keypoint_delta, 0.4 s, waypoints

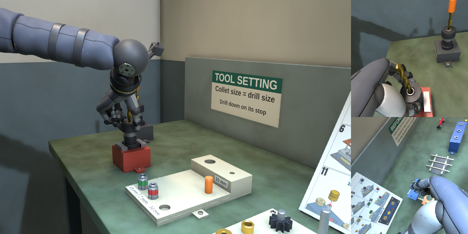R 294 -51 95, 32 66 68, 67 35 -65, 96, tips 15 -12 123, 21 106 124, 4 106 125, -13 107 122, -28 104 102. L -116 200 724, 25 92 32, 80 -1 -60, 33, tips 14 -22 124, 24 -69 125, 6 -71 125, -10 -40 63, -21 -40 56. Camera 1169, 0 24 97, 100 -1 0

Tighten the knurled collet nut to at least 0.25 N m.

R502501501499500499499500499 L487499514500502473546501473t507452478i497524492m499526489r500500495l500499497
